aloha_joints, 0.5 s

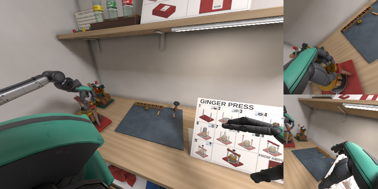R joints 66 65 -61 131 106 -29 -3, 375 1 271, -4 64 -77, 49 68 54, 96, tips 15 -12 123, 21 106 124, 4 106 125, -13 107 122, -28 104 102. L joints 90 142 -80 114 97 -60 -3, 195 632 223, -2 1 -100, -91 -42 2, 21, tips 14 -31 124, 25 -68 126, 6 -66 125, -10 -41 58, -21 -40 53. Torso joints 294. Base. Head 46 26. Camera 99 67 526, 59 64 -48, 71 -70 -5
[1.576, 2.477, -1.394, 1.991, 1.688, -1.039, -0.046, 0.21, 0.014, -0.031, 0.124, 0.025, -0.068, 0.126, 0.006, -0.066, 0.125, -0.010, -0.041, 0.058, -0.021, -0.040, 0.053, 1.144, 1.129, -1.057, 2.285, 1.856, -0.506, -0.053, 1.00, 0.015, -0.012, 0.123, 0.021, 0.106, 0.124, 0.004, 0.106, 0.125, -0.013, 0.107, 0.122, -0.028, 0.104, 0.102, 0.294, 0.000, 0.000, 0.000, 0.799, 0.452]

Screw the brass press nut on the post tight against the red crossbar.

[1.731, 2.218, -1.437, 1.555, 2.102, -1.517, -1.175, 0.06, 0.015, -0.038, 0.122, 0.023, -0.058, 0.124, 0.006, -0.061, 0.123, -0.011, -0.043, 0.056, -0.021, -0.042, 0.051, 1.143, 1.133, -1.055, 2.288, 1.858, -0.505, -0.055, 1.00, 0.015, -0.012, 0.123, 0.021, 0.106, 0.124, 0.004, 0.106, 0.125, -0.013, 0.107, 0.122, -0.028, 0.104, 0.102, 0.294, 0.000, 0.000, 0.000, 0.797, 0.450]
